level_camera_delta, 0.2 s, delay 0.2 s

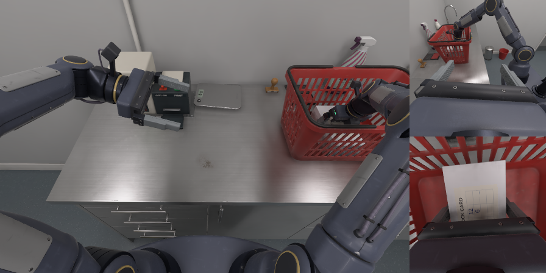R 503 576 519, 0 94 34, 100 0 -1, 110. L -58 308 336, 96 27 -9, -12 8 -99, 110. Camera 1543, 0 78 62, 100 0 0

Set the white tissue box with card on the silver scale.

R500500500500500500496 L500500500500500500500
